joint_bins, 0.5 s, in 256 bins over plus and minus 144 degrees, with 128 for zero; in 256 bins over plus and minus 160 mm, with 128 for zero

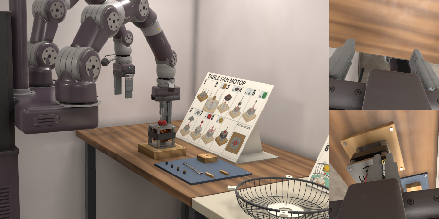R joints -28 38 24 75 0 42 -56, 473 30 111, 1 0 -100, 99 -11 1, 8. L joints 16 13 32 95 0 39 -16, 422 290 173, 0 0 -100, 0 -100 0, 94. Torso joints 729. Base. Camera -441 -1586 493, 48 86 -18, 87 -49 2

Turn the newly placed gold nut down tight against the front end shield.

128 128 128 127 128 129 185 0 128 128 128 128 128 128 128 255 128 128 128 128
